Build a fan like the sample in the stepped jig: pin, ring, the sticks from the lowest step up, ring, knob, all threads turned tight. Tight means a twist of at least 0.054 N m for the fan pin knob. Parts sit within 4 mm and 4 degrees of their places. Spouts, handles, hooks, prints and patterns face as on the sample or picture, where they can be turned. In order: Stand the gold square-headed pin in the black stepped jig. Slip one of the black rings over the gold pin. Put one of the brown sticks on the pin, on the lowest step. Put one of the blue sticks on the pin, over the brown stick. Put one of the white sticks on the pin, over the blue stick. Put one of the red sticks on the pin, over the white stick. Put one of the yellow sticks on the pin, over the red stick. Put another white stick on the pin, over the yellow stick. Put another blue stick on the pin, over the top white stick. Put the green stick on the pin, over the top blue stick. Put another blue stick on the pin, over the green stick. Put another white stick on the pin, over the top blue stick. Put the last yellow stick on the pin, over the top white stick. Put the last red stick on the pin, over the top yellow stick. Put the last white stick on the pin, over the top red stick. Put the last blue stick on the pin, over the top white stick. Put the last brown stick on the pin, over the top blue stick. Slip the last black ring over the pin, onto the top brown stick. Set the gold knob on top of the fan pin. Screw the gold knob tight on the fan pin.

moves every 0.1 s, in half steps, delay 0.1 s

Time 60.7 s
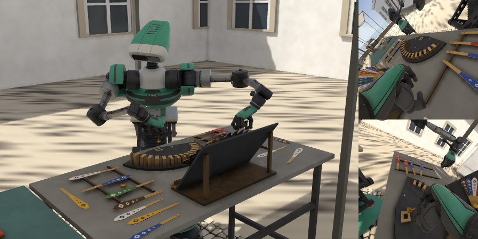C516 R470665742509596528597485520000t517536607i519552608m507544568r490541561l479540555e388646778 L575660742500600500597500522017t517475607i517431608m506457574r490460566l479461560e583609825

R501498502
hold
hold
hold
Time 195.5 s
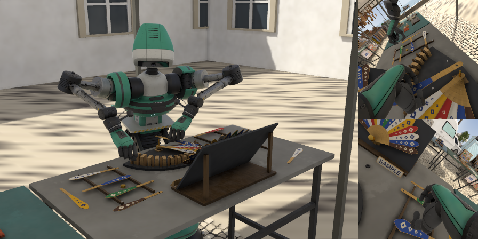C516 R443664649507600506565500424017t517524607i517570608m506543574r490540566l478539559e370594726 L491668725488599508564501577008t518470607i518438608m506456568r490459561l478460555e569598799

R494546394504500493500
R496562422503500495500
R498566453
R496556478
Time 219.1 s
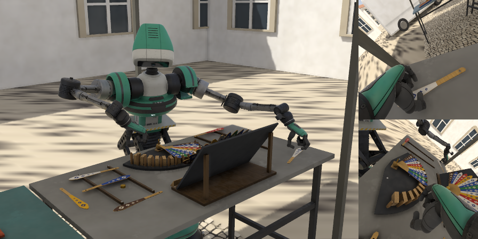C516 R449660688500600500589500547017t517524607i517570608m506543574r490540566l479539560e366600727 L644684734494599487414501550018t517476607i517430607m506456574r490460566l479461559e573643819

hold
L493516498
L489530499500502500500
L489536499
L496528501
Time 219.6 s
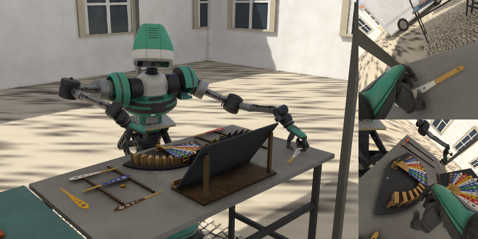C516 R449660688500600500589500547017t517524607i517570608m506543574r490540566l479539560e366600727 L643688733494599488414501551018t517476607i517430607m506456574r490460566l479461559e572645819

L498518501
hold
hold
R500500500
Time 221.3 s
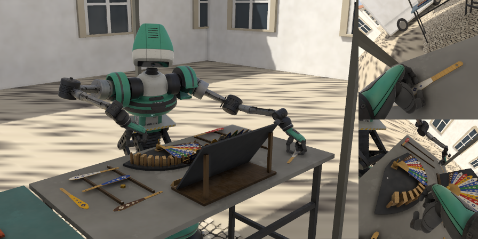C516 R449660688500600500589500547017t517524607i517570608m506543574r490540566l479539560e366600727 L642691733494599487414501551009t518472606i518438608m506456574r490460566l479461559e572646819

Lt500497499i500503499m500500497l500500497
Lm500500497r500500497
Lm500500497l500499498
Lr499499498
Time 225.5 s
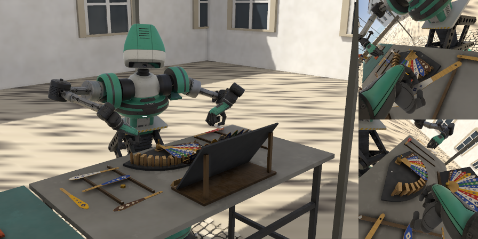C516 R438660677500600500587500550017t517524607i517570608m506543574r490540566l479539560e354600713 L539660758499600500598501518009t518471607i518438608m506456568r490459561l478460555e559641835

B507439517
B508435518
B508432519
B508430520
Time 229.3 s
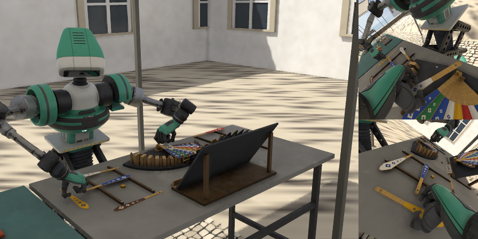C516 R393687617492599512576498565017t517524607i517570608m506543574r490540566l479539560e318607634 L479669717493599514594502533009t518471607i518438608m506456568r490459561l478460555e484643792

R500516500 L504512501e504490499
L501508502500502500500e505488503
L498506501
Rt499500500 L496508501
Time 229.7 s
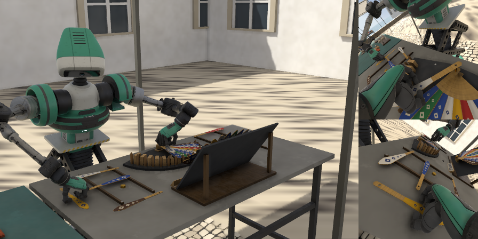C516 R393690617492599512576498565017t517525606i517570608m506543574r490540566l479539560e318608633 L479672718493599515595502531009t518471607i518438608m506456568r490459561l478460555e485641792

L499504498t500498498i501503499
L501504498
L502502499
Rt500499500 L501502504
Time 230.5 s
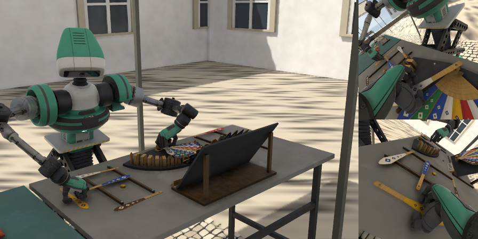C516 R393690617492599512576498565017t517524606i517570608m506543574r490540566l479539560e318608633 L479673718493599515595502531008t518471607i518438609m506456568r490459561l478460555e485641792

Rt500500501
hold
hold
Rt501504500i501495500
R500502500t501505500
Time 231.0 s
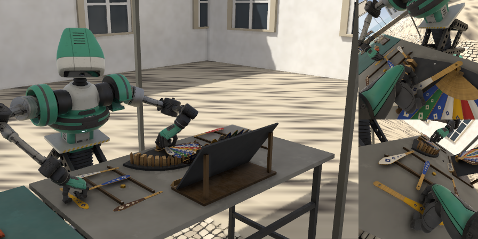C516 R393690617492599511576499565017t517524607i517570608m506543574r490540566l479539560e318608633 L479673717493599515595502531008t518471607i518438609m506456568r490459561l478460555e485641792

Ri501495500
Ri500495500
Ri500495500
Rt500502500i501495500
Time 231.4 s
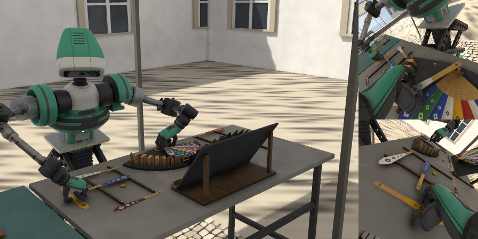C516 R393690617492599511576499565009t518529606i518563608m506543574r490540566l479539560e318608633 L479673717493599515595502531008t518471607i518438609m506456568r490459561l478460555e485641792

Rt499499500i500498499
Rt499500499i500498498m500500498r500500498l500500498
Ri500498498m500500497r500500497
Rt500503500i501496499m500500497l500500497
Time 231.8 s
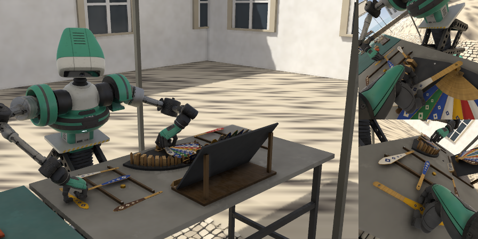C516 R393690617492599512576499565010t518528606i518562608m506543573r490540564l479539558e318608633 L479673717493599515595502531008t518471607i518438609m506456568r490459561l478460555e485641792

Rt500503500m500500497r500500497
hold
Rt500502499m500500498r500501498l500501498
hold
hold
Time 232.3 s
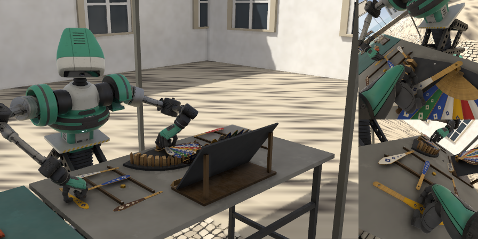C516 R393690617492599511576498565009t518529607i518562609m507543569r491541561l479540555e318608633 L479673717493599515595502531008t518471607i518438609m506456568r490459561l478460555e485641792

hold
L498500501
L496500499
L496502499
L498504499
L500506500
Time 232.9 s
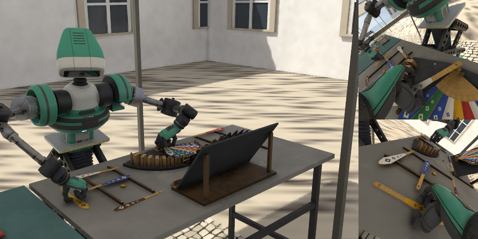C516 R393690617492599511576498565009t518529607i518562609m507543569r491541561l479540555e318608633 L478674717493599515595502531008t518471607i518438609m506456568r490459561l478460555e484642792

L500506500
hold
hold
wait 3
L502508499500498500500
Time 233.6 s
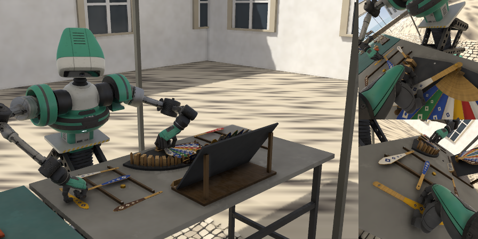C516 R393690617492599511576498565009t518529607i518562609m507543569r491541561l479540555e318608633 L478675717493599515595502531008t518471607i518438609m506456568r490459561l478460555e484642792

L504516501502496499500
L504518501
L502516501
L500510500500498500500
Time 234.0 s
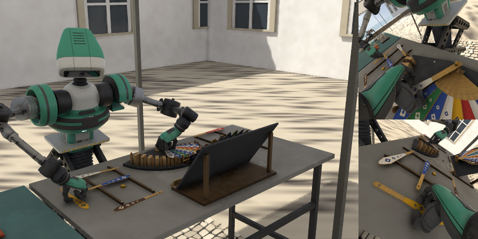C516 R393690617492599511576498565009t518529607i518562609m507543569r491541561l479540555e318608633 L479678717493598516594502533008t518471607i518438609m506456568r490459561l478460555e484643793

hold
hold
R500480500 L500500500t500499499i500503498
R501454502 Li500501500
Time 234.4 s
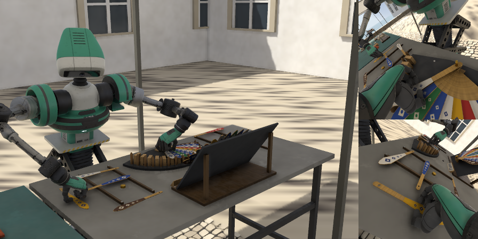C516 R393689617492599512576499565009t518529607i518562609m507543569r491541561l479540555e318608633 L479679717493598516594502534008t518471607i518438609m506456568r490459561l478460555e484643793

R503416503 Lt500501500i500499500
R508394512500502500500 L501496502t500502500
R528400536500506500500 L501476504t500503500i500498500
R553428564501510502500 L505454509500496500500t499506501i499493500m500500502r500500502l500500501
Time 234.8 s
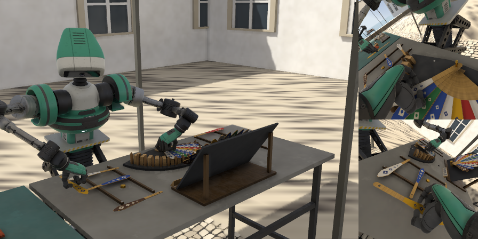C516 R396670620493599511577498564009t518529607i518562609m507543569r491541561l479540555e314601636 L479677718493598516594502534011t518472607i518436609m506456568r490459561l478460555e484642793

R571464584501512502500 L522438535500482500500t499504500i499494499m500500504l500500502
R578488595500514500500 L541438566500466500500m500500505r500500502
R576500595500514500500 L554458591498454501500r500500502l500500502
R573500594500514500500 L559482602498448499500r500500502
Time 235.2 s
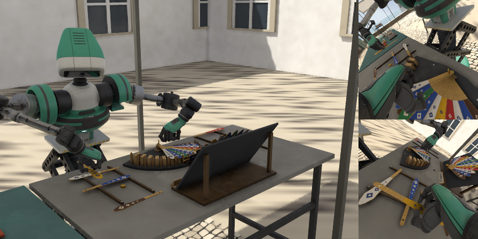C516 R411666638493599512583500556009t518529607i518562609m507543569r491541561l479540555e319595635 L486666729489599513585502553018t517476607i517431608m506456573r490459563l478460557e482630808

R575502592501514498500 L562494605499446498500t500499500m500500501r500500502e445324604
R575502592501516498500 L564496605501446498500l501501501
R577504593500516500500e569476504 L569496610499442498500
R580504594500516500500e576486504 L568498614499442498500r500500501
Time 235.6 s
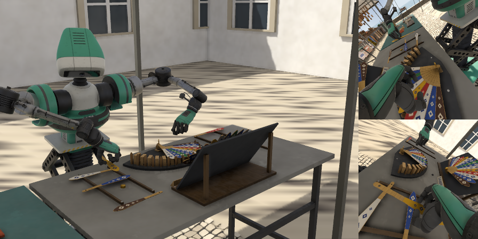C516 R427666656494599513588500547009t518529607i518562609m507543569r491541561l479540555e332590636 L499665750486599508558501581017t517476607i517430608m506456574r490459565l479461559e471598824

R580504594499514498500e579490508 L566498613499442498500l500500501
R575502592499512498500e573510503 L562498607499446498500e452482536
R568502589501512498500e559568488 L559498602499448498500e459514540
R551500565501510498500e536594480 L555500597500450500500e463528539
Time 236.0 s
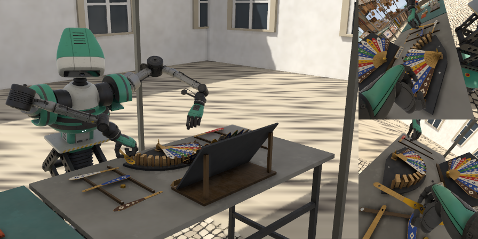C516 R442667676495599513592500540009t518529607i518562609m507543569r491541561l479540555e347594636 L513665772485599501522502598017t517475607i517430608m506456574r490459566l478461560e460592832

R526500528501508498500e515566488 L549502588502454499500e471522529
L529500554502472499500
L510498522
hold
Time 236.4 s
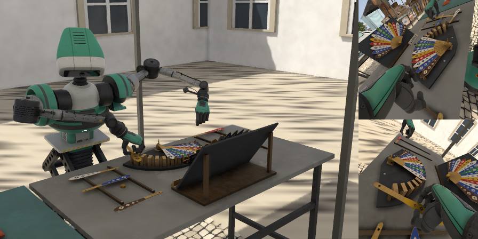C516 R446667679496599514593499536009t518529607i518562609m507543569r491541561l479540555e348602634 L520665784485599498500502600017t517475607i517431608m506456574r490459566l478461560e456595836

hold
R478500489500502500500e479482499 L511500516500490500500e495508505
R451498478500504500500e452462500 L523500539500480500500e488512509
R418496464500508500500e415460498 L539498568499466498500e485520514
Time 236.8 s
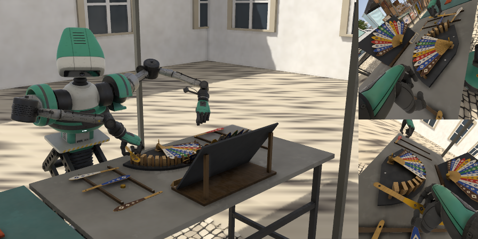C516 R441667677496599514594499535009t518529607i518562609m507543569r491541561l479540555e344598634 L522665787485599498494501600017t517475607i517430608m506456574r490459566l478461560e455596837

R392496455500510500500e387468502 L549500588499454498500e484524517
R381496450500512500500e366480510 L556500601499446498500e486528516
R378496448500512500500e358496520 L559504604502446499500e492522508
R378496448501512502500 L559518602502448499500e504532505
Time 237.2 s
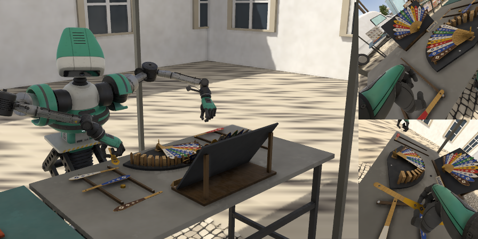C516 R418666667499599514596498527009t518529607i518562609m507543569r491541561l479540555e318594636 L534666806487599493460502592017t517475607i517430608m506456574r490459566l478461560e453601839

R380496446499512502500 L554536593502452499500
R378498446499512502500 L539554568502464499500
R378498446501510502500 L524560541501478498500e510534499
R378498448501510502500 L511554518501490498500
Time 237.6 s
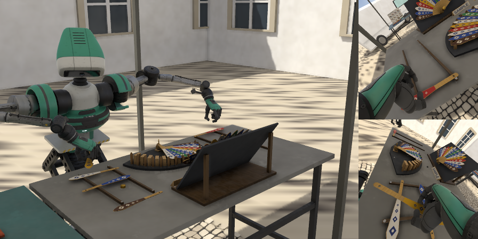C516 R393666657500599514598497519009t518529607i518562609m507543569r491541561l479540555e287611649 L543675821489599490438501578017t517475607i517431608m506456574r490459566l478461560e455608839

R382498447499510502500 L504538505
R394498452499510502500e437598598 L500520500
R407498457499508504500 L502508499
R431500467499506504500
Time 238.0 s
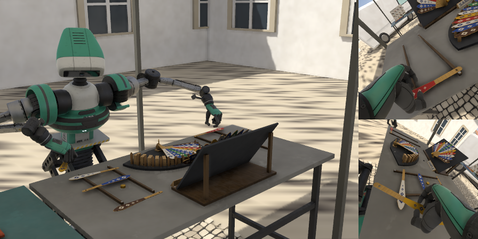C516 R372665648501599514599497512009t518529607i518562609m507543569r491541561l479540555e272632669 L543681822490599490436501577017t517475607i517431608m506456574r490459566l478461560e456610839

R452498478499504504500
R474500488
hold
hold
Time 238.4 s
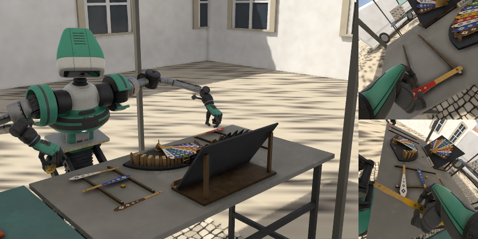C516 R365665645500599514600498510009t518529607i518562609m507543569r491541561l479540555e270636674 L543681822490599490436501577017t517475607i517430608m506456574r490459566l478461560e456610839

hold
hold
Re505520503
Re512540505
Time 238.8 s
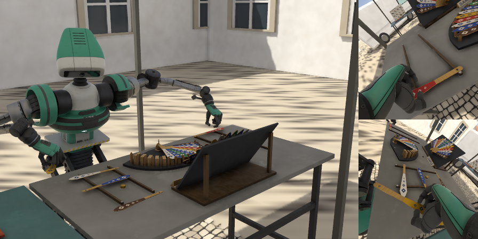C516 R365665645500599514600499510009t518529607i518562609m507543569r491541561l479540555e271637674 L543681822490599490436501577017t517475607i517431608m506456574r490459566l478461560e456610839

R499498498e520554505
Re524558504
Re528560505
Re535562505
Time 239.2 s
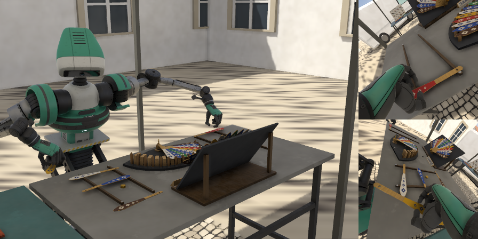C516 R365665645500599514600499510009t518529607i518562609m507543569r491541561l479540555e276648674 L543681822490599490436501577017t517475607i517431608m506456574r490459566l478461560e456610839

Re539564506 L498498501
Re545564506
Re535546505
R502498499
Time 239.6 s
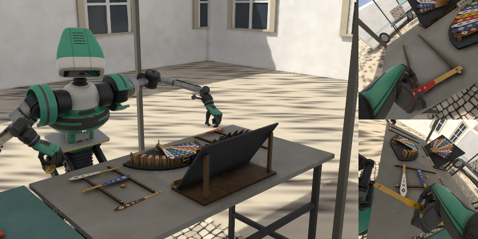C516 R365665645500599514600499510009t518529607i518562609m507543569r491541561l479540555e284660676 L543681822490599490436501577017t517475607i517430608m506456574r490459566l478461560e456610839

hold
hold
R521500507
R546500517
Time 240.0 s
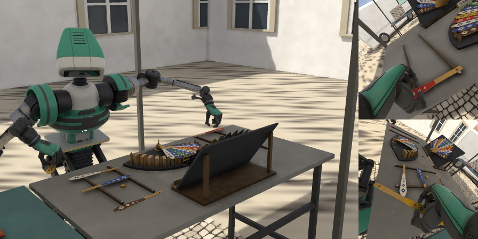C516 R366665645500599514600499510009t518529607i518562609m507543569r491541561l479540555e284660675 L543681822490599490436501577017t517475607i517430608m506456574r490459566l478461560e456610839

R578500527
R601500535499498498500
R617498541499496498500e547468415
R619498542e575486417
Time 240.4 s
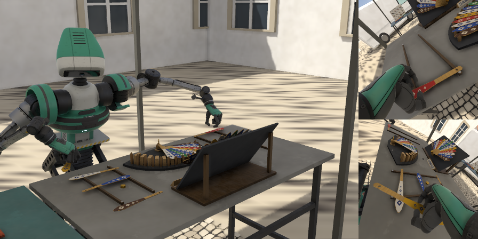C516 R386665652499599514599500511009t518529607i518562609m507543569r491541561l479540555e290654661 L543681822490599490436501577017t517475607i517430608m506456574r490459566l478461560e456610839

R619498542e602514433
R620498544501498498500e622534452
R619498550e631538471
R619498555499498496500
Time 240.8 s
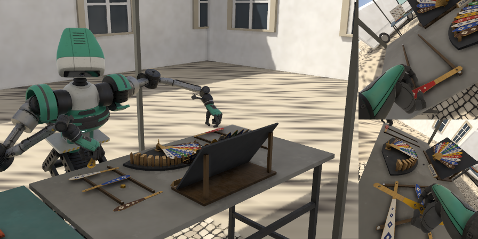C516 R410666660498599514599500513009t518529607i518562609m507543569r491541561l479540555e314658649 L543681822490599490436501577017t517475607i517430608m506456574r490459566l478461560e456610839

R614500562499498496500
R612500567
R608500570499498498500
R605500575499498498500
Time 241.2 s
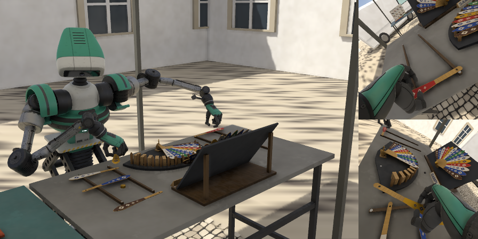C516 R433666673498599514599500514009t518529607i518562609m507543569r491541561l479540555e339662649 L543681822490599490436501577017t517475607i517430608m506456574r490459566l478461560e456610839

R601502580499498498500
R596502586501498498500
R593502591501498498500e596490532
R590502594499498498500e590474527
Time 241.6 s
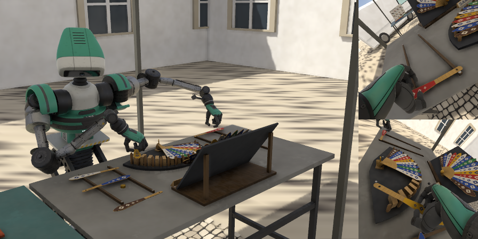C516 R453667689498599514599500516009t518529607i518562609m507543569r491541561l479540555e360661654 L543681822490599490436501577017t517475607i517431608m506456574r490459566l478461560e456610839

R586502595499498498500e588472532
R583502591
R573502584501498498500e572478545 L500500500
R561500571e557464528
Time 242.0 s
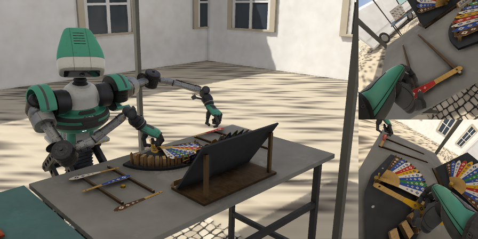C516 R470668707498599513599500517009t518529607i518562609m507543569r491541561l479540555e378655662 L543681822490599490436501577017t517475607i517430608m506456574r490459566l478461560e456610839

R543500552501498498500e542460509
R530500533e527464501
R515500517e514480498
hold
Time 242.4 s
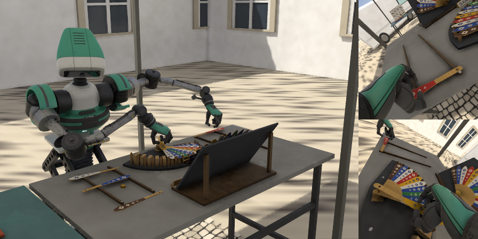C516 R477668715499599514598499518009t518529607i518562609m507543569r491541561l479540555e384648663 L543681822490599490436501577017t517475607i517431608m506456574r490459566l478461560e456610839

hold
hold
hold
R498510499506500500500 L499516498
R495520497513500503500e485508490 L499532496
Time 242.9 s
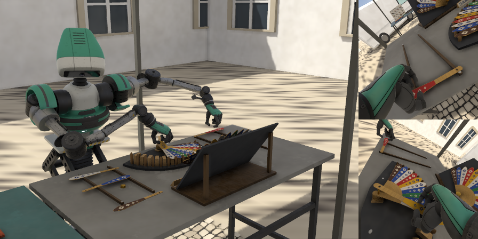C516 R477668715499599514598499518009t518529607i518562609m507543569r491541561l479540555e384649663 L543681822490599490436501577017t517475607i517430608m506456574r490459566l478461560e456610839

R495522497e486500487 L499536496e504520499
R498514499504500501500e494492487 L499530498e500520500
R501508502 L500516500
R501506502 L499506502
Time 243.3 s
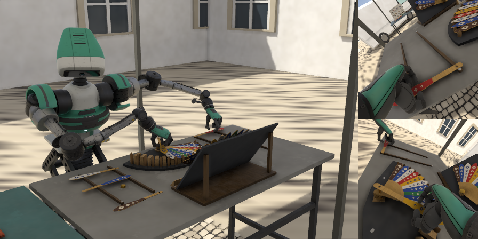C516 R476672715498598520598498518009t518529607i518562609m507543569r491541561l479540555e382649661 L543688821490599490436501577017t517475607i517430608m506456574r490459566l478461560e457614838

R502504499
R499504496
R498502499
R496502501
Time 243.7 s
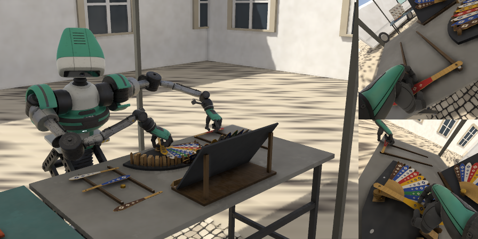C516 R476673715498598520598499518009t518529607i518562609m507543569r491541561l479540555e382649661 L543688821490599490436501577017t517475607i517431608m506456574r490459566l478461560e457614838

R499502504
R502502501
hold
R499500498
